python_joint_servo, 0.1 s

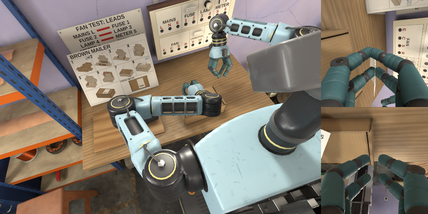R joints 91 27 -90 69 -70 106 -46, 483 -145 941, -42 4 -91, -1 -100 -5, 12, tips 18 -14 131, 19 14 131, -19 14 131, -19 -14 131. L joints 79 23 -98 129 -162 107 96, 453 32 942, 85 6 -52, 53 -11 84, 0, tips 19 -1 128, 19 -8 132, -19 -3 130, -19 6 130. Torso joints 652. Base. Camera -27 224 1559, 57 -6 -82, -28 -95 -12
right.servo_j([1.582, 0.474, -1.579, 1.203, -1.230, 1.857, -0.798])
right.gripper.move(0.012)
right.move_thumb(0.018, -0.014, 0.131)
right.move_index(0.019, 0.014, 0.131)
right.move_middle(-0.019, 0.014, 0.131)
right.move_ring(-0.019, -0.014, 0.131)
left.servo_j([1.371, 0.397, -1.718, 2.254, -2.830, 1.860, 1.677])
left.gripper.move(0.000)
left.move_thumb(0.019, -0.001, 0.128)
left.move_index(0.019, -0.008, 0.132)
left.move_middle(-0.019, -0.003, 0.130)
left.move_ring(-0.019, 0.006, 0.130)
torso.move(0.652)
base.move(0.000, 0.000, 0.000)

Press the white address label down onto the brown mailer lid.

right.servo_j([1.582, 0.476, -1.579, 1.206, -1.230, 1.856, -0.798])
right.move_thumb(0.018, -0.015, 0.131)
left.servo_j([1.534, 0.116, -1.848, 2.108, -2.603, 2.000, 1.953])
left.move_thumb(0.019, -0.025, 0.109)
left.move_index(0.019, 0.037, 0.091)
left.move_middle(-0.019, 0.036, 0.093)
left.move_ring(-0.019, -0.033, 0.095)
